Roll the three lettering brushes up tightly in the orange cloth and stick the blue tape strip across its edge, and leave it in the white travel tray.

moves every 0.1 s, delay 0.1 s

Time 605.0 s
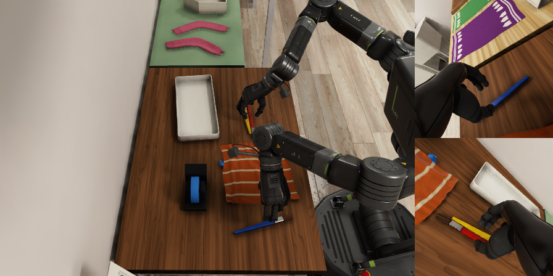C547 R539758518500600500400500493028t515525624i524569626m506568625r490540566l479539559e603686586 L540748410499600500480500598036t515479624i523427625m507428625r490459566l479461560e595683387

R501499499 L500511497500493499500
L500514498500498500500
L500516499
L501515500
L501509500
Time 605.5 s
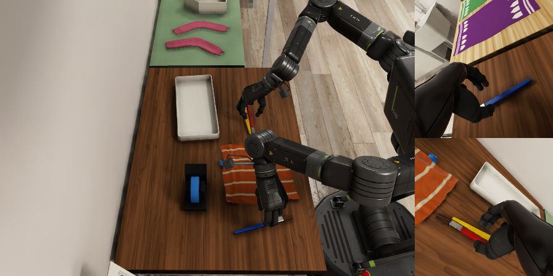C547 R539758518500600500400500493029t515525624i524569625m506568625r490540566l479539560e603686586 L539755409500600500471500596036t515479624i523427625m507428625r490459566l479461560e593687388

hold
hold
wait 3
R500499499 L500500499
R500500499
hold
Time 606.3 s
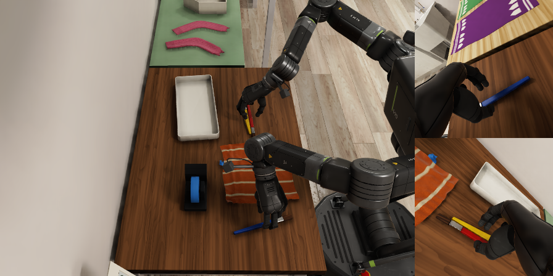C547 R539758518500600500400500493029t515525624i524569625m506568625r490540566l479539560e603686586 L539757409500600500471500596036t515479624i523427625m507428625r490459566l479461560e593688388

hold
hold
R502501506t500499500i500501500m500502500
R502504512500498501500
R503506515500497501500m500501500
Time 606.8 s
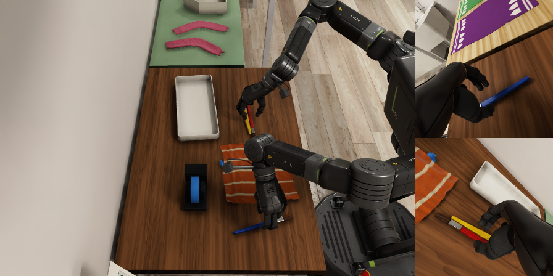C547 R539760521500600500400500492030t515524624i524569625m506570625r490540566l479539560e604688588 L539757408500600500471500596036t515479624i523427625m507428625r490459566l479461560e593688388

R503505514500497500500
R502502509
R501500503 L501499499
hold
hold
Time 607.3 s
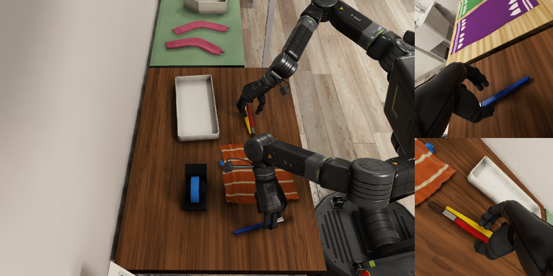C547 R540761525500600500401500489031t515524624i524570625m506570625r490540566l479539560e607689591 L539757408500600500471500596036t515479624i523427625m507428625r490459566l479461560e593688388

hold
R501500500
R501502500
R501504500
R501504499
R501503499
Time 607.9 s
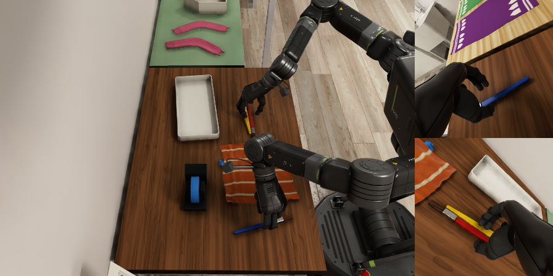C547 R540763525500600500401500490030t515524624i523569625m506570625r490540566l479539560e606690591 L539757408500600500471500596036t515479624i523427625m507428625r490459566l479461560e593688388

R501499500
hold
Ri500501500
hold
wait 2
R499492505
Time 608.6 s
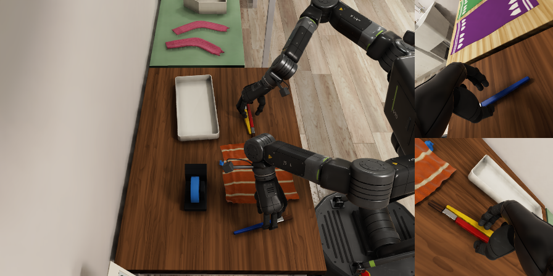C547 R540763525500600500401500490031t515524624i523570625m506570625r490540566l479539560e607690591 L539757408500600500471500596036t515479624i523427625m507428625r490459566l479461560e593688388

R496487513500501500500
R491489528500502500500
R488497541501503500500
R487502544501504500500e515504513
R488506538500503500500e511503509
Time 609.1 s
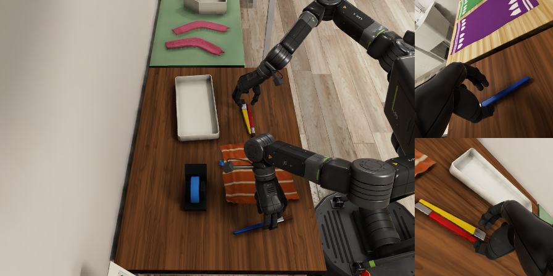C547 R535760540500600500400500494031t515524624i523570625m506570625r490540566l479539560e613691596 L539757409500600500471500596036t515479624i523427625m507428625r490459566l479461560e593688388

R492509523
R497513508
R494509499
R489502497
R486498497
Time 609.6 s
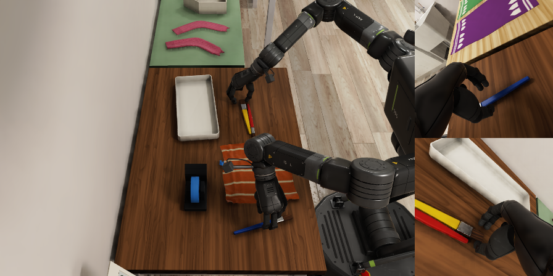C547 R530765546500600500400500495031t515524624i523570625m506570625r490540566l479539560e612693596 L539757409500600500471500596036t515479624i523427625m507428625r490459566l479461560e593688388

R486498497
R486499497
R486498497
R486498497
R488497497
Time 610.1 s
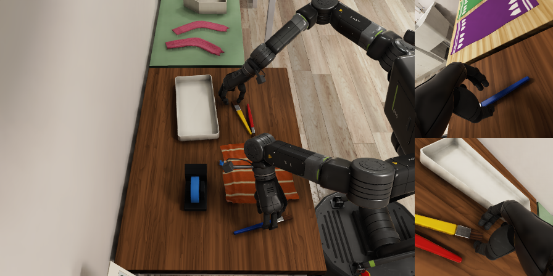C547 R522765545500600500400500495031t515524624i523570625m506570625r490540566l479539560e607693592 L539757409500600500471500596036t515479624i523427625m507428625r490459566l479461560e593688388

R496489497
R503481495e500490498
R508482486500496501500i500499500
R511489477500490500500
R512494471500487500500
